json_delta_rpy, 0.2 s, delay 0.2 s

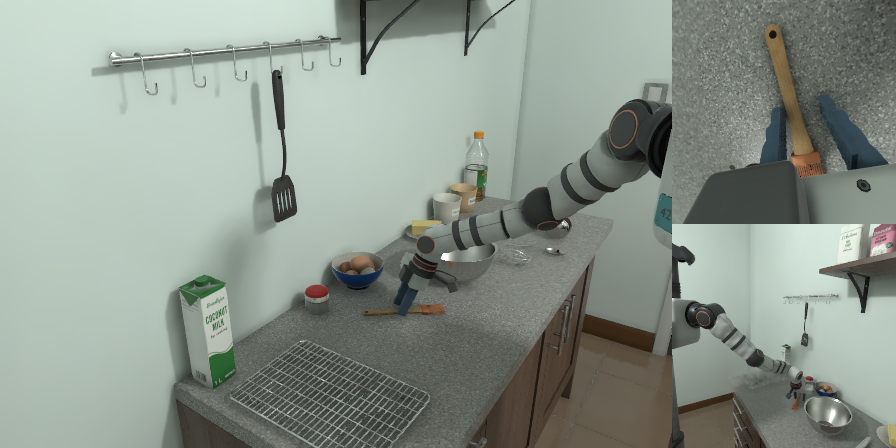R 374 -528 17, 38 -2 -93, -7 -100 0, 42. Camera 680 589 721, -12 -92 -38, -99 14 -3

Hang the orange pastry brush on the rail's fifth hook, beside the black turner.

{"arm": {"position": {"x": -0.1, "y": 0.6, "z": -0.1}, "rotation": {"roll": -0.2, "pitch": 0.4, "yaw": 0.1}, "grip": 0.02}}
